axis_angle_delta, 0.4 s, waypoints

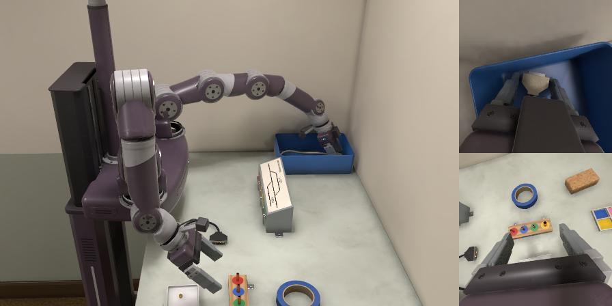R 273 -400 152, 67 5 -74, 5 -100 -2, 94. L 688 389 30, 48 -3 -88, -28 -95 -12, 66. Base. Camera 350 -1236 958, -4 87 -50, 100 5 0

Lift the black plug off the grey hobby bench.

right position: 0.0 0.0 0.0; rotation: 0.04 -1.00 0.06 0.1
left position: -0.2 -0.1 0.8; rotation: 0.54 -0.76 0.35 0.1
base: 0.0 0.0 0.0
